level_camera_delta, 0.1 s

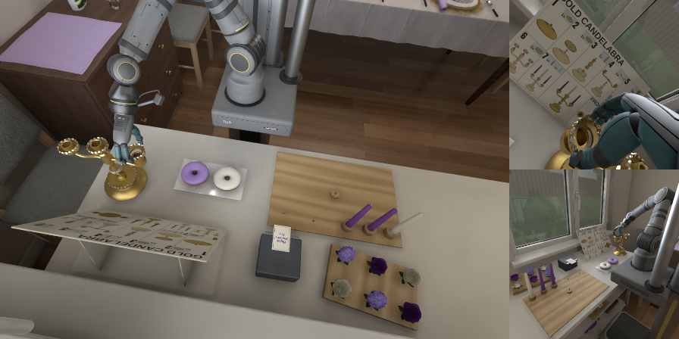R -303 602 411, 0 100 -1, -24 -1 -97, 49, tips 13 6 105, 18 67 105, 3 67 105. Base. Camera 1597, 4 86 52, 100 -5 0

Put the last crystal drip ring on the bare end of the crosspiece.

R500502498502500502486t501511500i500493499m500498499 B500500500
